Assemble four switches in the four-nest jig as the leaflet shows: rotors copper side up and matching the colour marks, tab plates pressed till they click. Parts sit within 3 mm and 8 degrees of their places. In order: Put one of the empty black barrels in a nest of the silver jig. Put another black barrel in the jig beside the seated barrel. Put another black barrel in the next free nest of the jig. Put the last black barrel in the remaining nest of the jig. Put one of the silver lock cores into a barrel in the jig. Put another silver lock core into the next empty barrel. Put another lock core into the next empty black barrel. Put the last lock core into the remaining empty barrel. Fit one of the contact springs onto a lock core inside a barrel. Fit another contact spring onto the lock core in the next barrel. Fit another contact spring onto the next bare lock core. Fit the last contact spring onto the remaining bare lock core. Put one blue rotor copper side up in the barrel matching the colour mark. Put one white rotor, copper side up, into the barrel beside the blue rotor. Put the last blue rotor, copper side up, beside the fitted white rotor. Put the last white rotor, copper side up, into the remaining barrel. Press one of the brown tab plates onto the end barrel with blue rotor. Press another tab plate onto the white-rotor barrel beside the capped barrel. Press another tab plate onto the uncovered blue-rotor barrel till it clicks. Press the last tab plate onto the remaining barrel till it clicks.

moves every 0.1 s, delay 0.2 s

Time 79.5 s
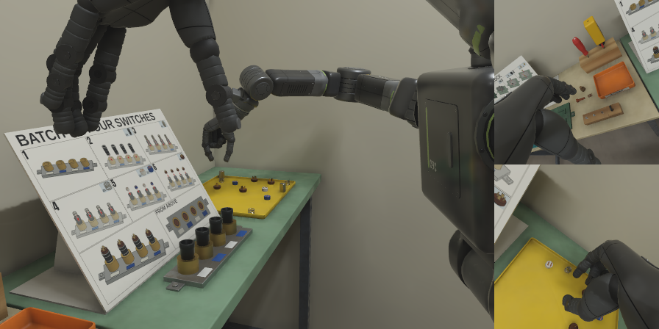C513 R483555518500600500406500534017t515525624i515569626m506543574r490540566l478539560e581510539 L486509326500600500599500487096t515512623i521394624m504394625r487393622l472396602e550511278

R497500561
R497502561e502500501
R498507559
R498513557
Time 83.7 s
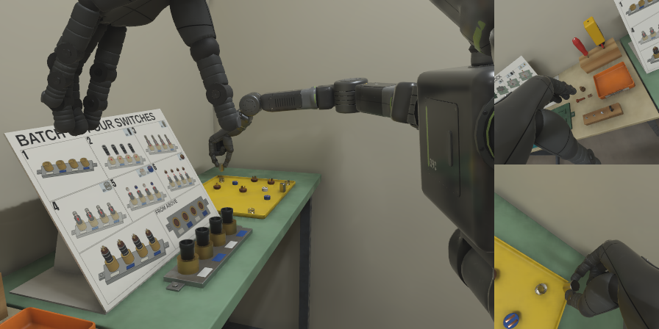C513 R481569566500600500406500534004t515533624i516560625m506544567r490540559l479540554e580516539 L486509327500600500599500487096t515512623i521394624m504394625r487393622l472396602e550510278

R506474450
R507484445
R507491443m500501498r499501499l500501499e507495502
R507495442e502495500
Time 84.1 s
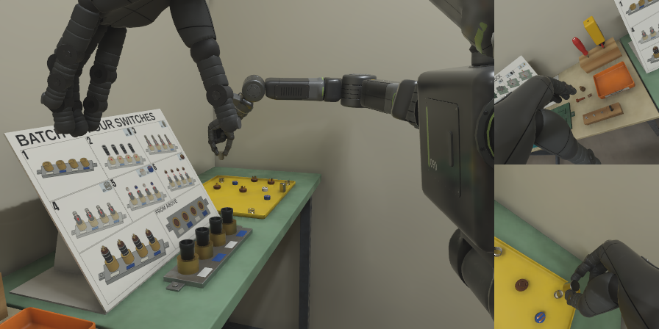C513 R483559548500600500406500534004t515533624i516560625m507544564r490541558l478541552e585513540 L486509326500600500599500487096t515512623i521394624m504394625r487393622l472396602e550510278

R507498442e498496499
R506498441r500501499e493496498
R506499441e487495496
R505500441e483493495
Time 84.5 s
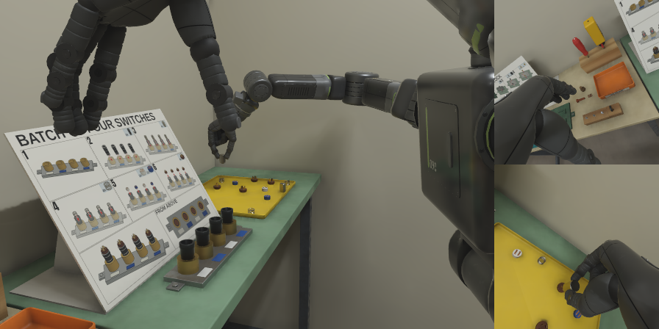C513 R485558525500600500406499534005t515533624i516560625m507545563r490542557l478542551e584511540 L486509327500600500599500487096t515512623i521394624m504394625r487393622l472396602e550511278

R504499442
R503499441
R503499441
R502499442
